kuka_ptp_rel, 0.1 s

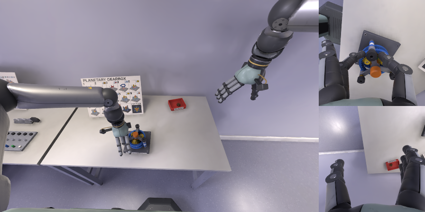R joints 142 41 -139 100 -75 34 47, 528 -326 396, 0 0 -100, 0 100 0, 126, tips 0 -75 145, 23 74 147, 0 74 147, -23 74 147. L joints 94 41 -114 112 -68 -6 -7, 462 207 123, 0 0 -100, 97 25 0, 28, tips 0 24 145, 23 -89 140, 0 -22 146, -23 -89 139. Torso joints 871. Base. Camera 136 1 748, 68 2 -73, 2 -100 0

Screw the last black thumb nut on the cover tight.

L: PTP_REL {A1 -0.04, A2 0.27, A3 -0.10, A4 -0.66, A5 0.15, A6 0.17, A7 -0.90}
L: GRIP(29.6)
L: SET_index({index_x 0.0, index_y 1.3, index_z 0.1})
L: SET_ring({ring_x 0.0, ring_y -3.3, ring_z -2.2})
